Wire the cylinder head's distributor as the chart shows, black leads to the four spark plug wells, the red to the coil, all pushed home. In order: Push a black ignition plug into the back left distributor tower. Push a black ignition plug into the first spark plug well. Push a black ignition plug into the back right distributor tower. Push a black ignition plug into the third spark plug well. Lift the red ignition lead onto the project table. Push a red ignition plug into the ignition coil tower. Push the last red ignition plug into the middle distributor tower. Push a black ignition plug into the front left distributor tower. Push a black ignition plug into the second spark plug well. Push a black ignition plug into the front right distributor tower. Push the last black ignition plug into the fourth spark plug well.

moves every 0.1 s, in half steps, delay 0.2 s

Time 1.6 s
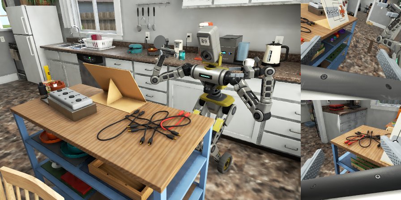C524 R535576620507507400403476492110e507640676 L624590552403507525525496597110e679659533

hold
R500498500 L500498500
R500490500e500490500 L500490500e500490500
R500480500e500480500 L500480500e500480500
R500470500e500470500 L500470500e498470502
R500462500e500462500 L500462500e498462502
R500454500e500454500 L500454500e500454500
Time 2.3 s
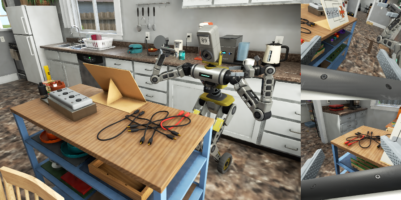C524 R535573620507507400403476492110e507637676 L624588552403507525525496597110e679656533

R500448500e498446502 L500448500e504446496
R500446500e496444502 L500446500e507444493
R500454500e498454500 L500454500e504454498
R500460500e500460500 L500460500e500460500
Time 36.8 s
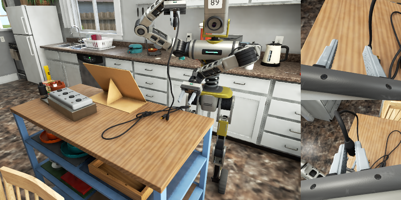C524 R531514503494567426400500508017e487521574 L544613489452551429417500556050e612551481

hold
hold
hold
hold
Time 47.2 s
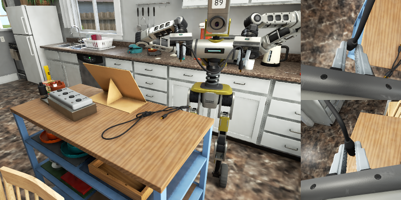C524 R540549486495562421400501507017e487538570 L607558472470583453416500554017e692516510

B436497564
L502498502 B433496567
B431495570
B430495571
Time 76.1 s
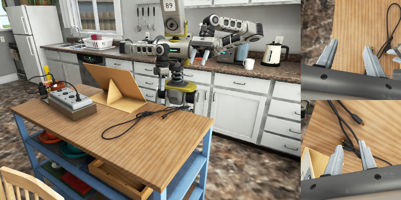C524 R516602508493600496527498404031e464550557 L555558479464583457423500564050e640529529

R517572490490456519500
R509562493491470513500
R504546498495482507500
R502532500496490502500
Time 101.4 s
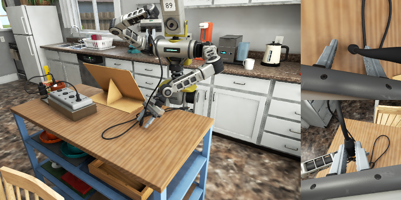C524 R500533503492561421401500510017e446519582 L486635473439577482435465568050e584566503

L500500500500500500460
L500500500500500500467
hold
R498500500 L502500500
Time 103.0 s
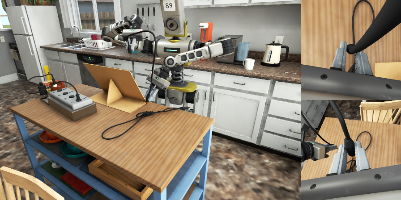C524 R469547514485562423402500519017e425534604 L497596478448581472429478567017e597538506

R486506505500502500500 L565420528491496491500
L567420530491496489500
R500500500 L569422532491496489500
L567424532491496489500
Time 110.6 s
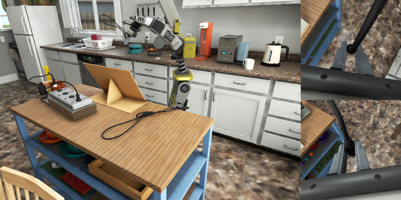C524 R440549728424562481476500597017e504536803 L446558660445583514525500597017e509521589

L498502498500498500500 B551501530
R498500498 B558502534
B563502538
B566502540
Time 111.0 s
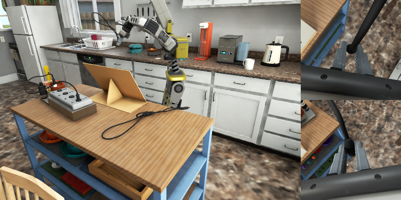C524 R419549718425562475469500595017e478536798 L431558651444583510517500599017e499521585

L500500498 B568503541
B570503541
B569503541
B567502540
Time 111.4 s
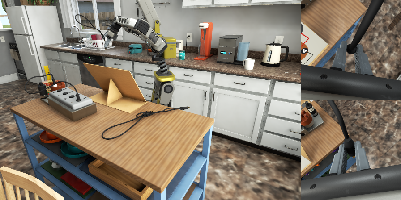C524 R389549699429562467458500591017e438536785 L408558634444583503505500600017e485521577

B563502538
B558502535
B552502531
B545501527
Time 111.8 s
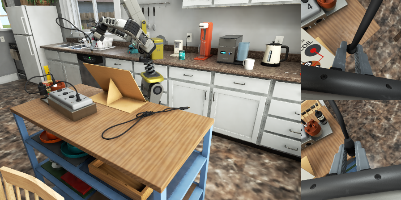C524 R361549676433562458447500585017e399536768 L388558614444583496493500600017e470521567

B537501522
B528500517
L502498504 B518500511
B508500505
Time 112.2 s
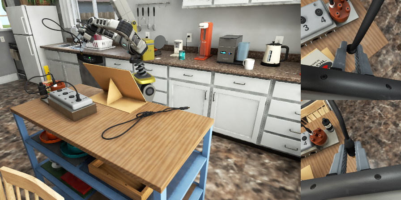C524 R343549659437562453440500580017e373536753 L375558599445583492485500599017e461521558

hold
hold
hold
hold
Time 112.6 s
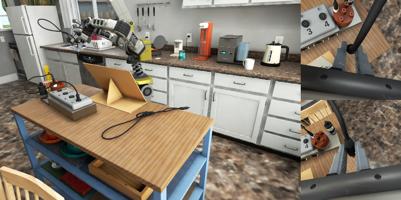C524 R339549654438562452439500579017e367536750 L372558595445583490483500598017e459521557

hold
hold
hold
hold
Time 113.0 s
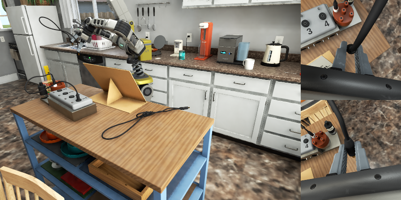C524 R339549654438562452439500579017e368536750 L372558596445583490483500598017e459521557

R497504488498498500500 L499504488
R494508472498496502500 L498508472500498500500
R489514449496492504500 L496516450502496498500
R483518427495488507500 L494520430502494496500
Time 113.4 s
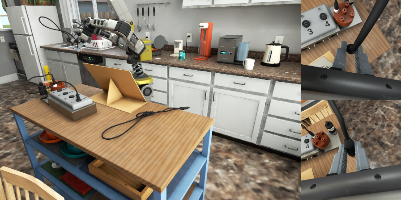C524 R339549653438561451438501578017e367536749 L372559594445583490483500598017e459521556

R480524409493484507500 L494526412500494496500
R477528398491482507500 L493530400500492496500
R476530394489480509500e478520436 L491532396502492496500
R476528392489480509500 L491534396502492496500
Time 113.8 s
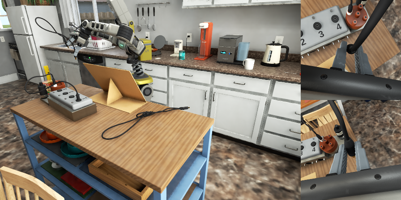C524 R335554636441557443431501572017e363538740 L371563578447584489479500598017e463527552

R476522392489480509500 L491534398500492496500e509522489
R476518394491482509500 L489534403500494496500e503516494
R477522398491484509500 L486540415500494496500
R477528404491486507500 L480550430500494496500
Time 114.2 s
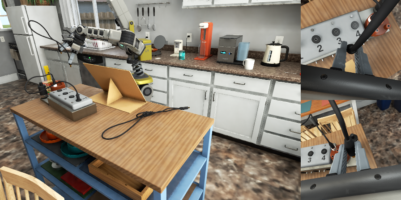C524 R330559613447549431421502561017e359543725 L369571556451586487473500596017e466534549

R478544416493486507500 L471560450500496498500
R480560428494488505500 L465568469
R479576440494492505500 L462574481500498500500
R481586447494494505500e506552451 L461576485
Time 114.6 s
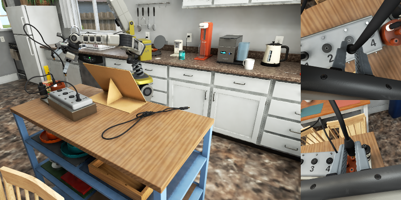C524 R326567593453543423415501552017e358549709 L364582542454588486470500595017e462538548

R482588453496494502500e508546455 L463570489
R484582459496494502500 L469558491
R487568469496494502500 L479540494500498500500
R490554477498496502500 L486526497
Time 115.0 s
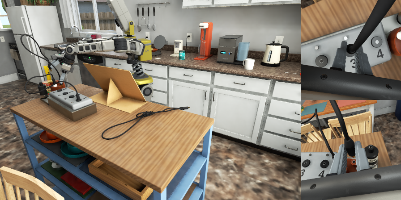C524 R322585582456540419412501548017e360560698 L356598539454588485469500595017e454543549

R493536485498498502500 L492512499
R495524490498498502500
R498510496
hold
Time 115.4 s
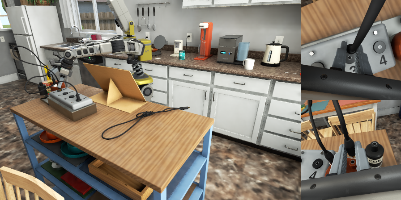C524 R320595577458538417411500545017e362567692 L354603538455588485468500595017e450546549

hold
hold
hold
hold
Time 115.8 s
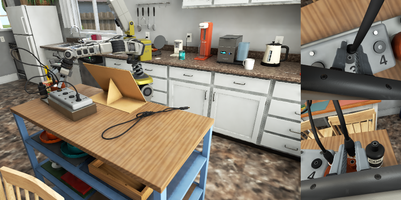C524 R320596577458537417411500545017e362568692 L354603538455588485468500595017e450546549

hold
hold
hold
hold
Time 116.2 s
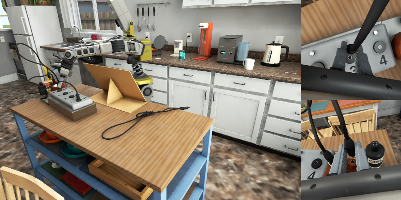C524 R320596577458537417411500545017e362568692 L354603538455588485468500595017e450546549

hold
R506510499 L511506507
R512516497 L519512514
R512512497 L524514518e520492494
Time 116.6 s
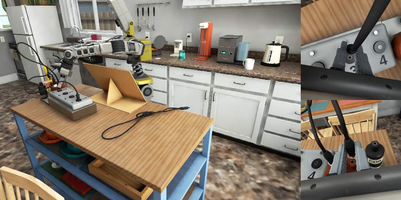C524 R320596577458537417411500545017e362568692 L354603538455588485468500595017e450546549

R506506499 L522514518e518494494
R500506500 L513514511
R498510500 L504514504
R500514500 L500514500
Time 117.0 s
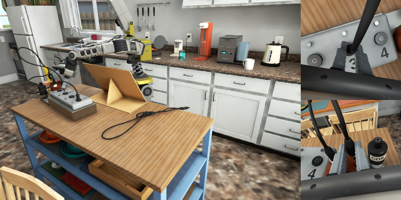C524 R322599577458537417411500545017e363570692 L359606542455588485468500595017e454545548

R500516500 L500516500
R500518500 L500518500
R500520500 L500520500
R498524502504500498500 L502522498500500498500
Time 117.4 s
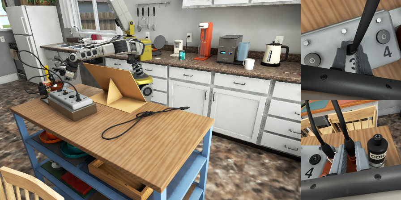C524 R321601577458537417411500545017e363572692 L359609542455588485468500595017e454546548

R496532500506502495500 L502526498502500496500
R494532503506502495500 L504526496501500494500
R492540503508502495500 L505534493501500492500
R490544503 L505536493501500490500
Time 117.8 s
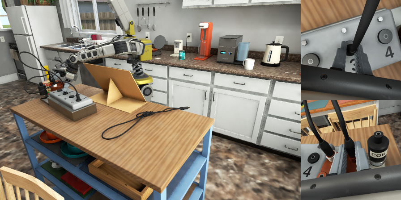C524 R321604577458537417411501545017e364574691 L359611542454588485468500595017e454547548

R490540503 L507536493
R490540503510504495500 L507532493
R490538503510504495500 L507530493
R494526503506502497500 L506520495501498494500
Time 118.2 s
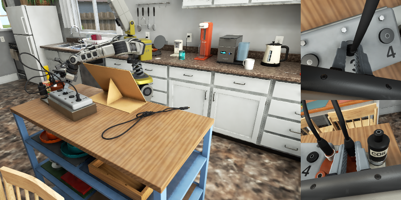C524 R321605577459537417411501545017e364574690 L359612542455588485469500595017e453548548

R496512502504502500500e497496506 L504510498502500496500
R498502502502502500500 L502502498500500498500
R500496502500500500500 L500496500500500500500
R500494502
